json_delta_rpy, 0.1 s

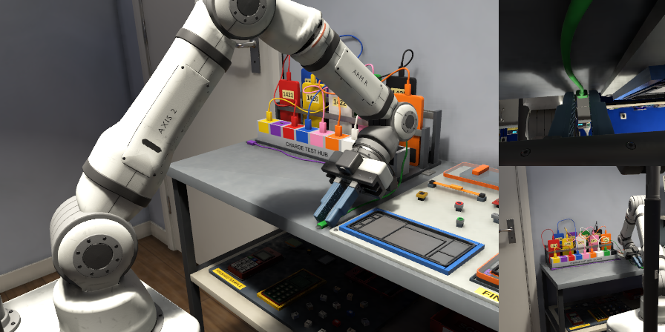R 394 -172 795, -82 6 -56, -7 -100 0, 16. Base. Camera -181 -621 1152, 63 70 -34, 72 -69 -7

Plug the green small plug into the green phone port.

{"arm": {"position": {"x": 0.0, "y": -0.1, "z": -0.3}, "grip": 0.00}}
